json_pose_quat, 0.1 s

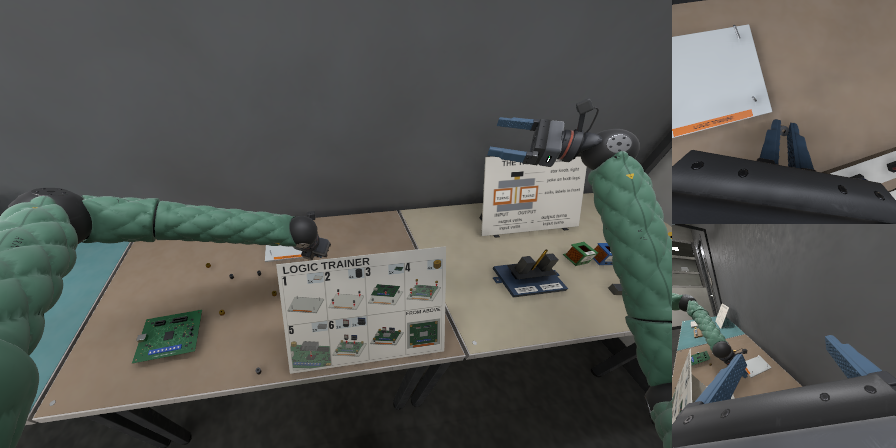R 793 -369 477, 46 89 -7, 87 -43 23, 110. L 770 90 56, 42 -13 -90, -29 -96 0, 11. Base. Camera 147 0 766, 74 3 -67, 4 -100 0
{"right": {"position": [0.793, -0.369, 0.477], "rotation": [0.283, -0.576, -0.451, -0.620], "gripper": 0.110}, "left": {"position": [0.770, 0.090, 0.056], "rotation": [0.035, 0.964, -0.143, 0.221], "gripper": 0.011}, "base": [0.000, 0.000, 0.000]}

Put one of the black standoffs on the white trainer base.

{"left": {"position": [0.797, 0.123, 0.063], "rotation": [0.023, 0.970, -0.091, 0.224], "gripper": 0.000}}
